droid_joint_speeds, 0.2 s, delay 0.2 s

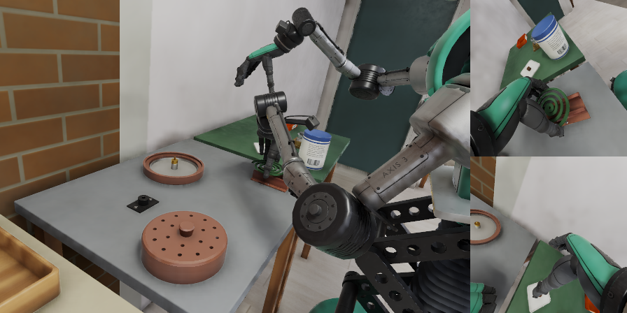R joints 76 37 -51 107 44 -94 51, 579 -119 232, 0 1 -100, 100 0 0, 96, tips 15 -12 123, 21 106 124, 4 106 125, -13 107 122, -28 104 102. L joints 38 20 -41 106 52 -79 -30, 442 -26 41, 0 0 -100, -19 98 0, 92, tips 16 6 124, 21 -100 125, 4 -101 125, -13 -97 121, -27 -97 106. Torso joints 175. Camera 182 714 372, 42 -82 -38, -85 -50 15

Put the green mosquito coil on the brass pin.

[0.00, 0.00, 0.00, 0.00, 0.00, 0.00, 0.00, 0.00, 0.000, 0.000, 0.000, 0.000, 0.000, 0.000, 0.000, 0.000, 0.000, 0.000, 0.000, 0.000, 0.000, 0.000, 0.000, 0.28, 0.03, 0.20, -0.22, 0.28, -0.18, -0.15, 0.20, -0.008, 0.002, -0.001, 0.000, 0.000, 0.000, 0.000, 0.000, 0.000, 0.000, 0.000, 0.000, 0.000, 0.000, 0.000, 0.000]
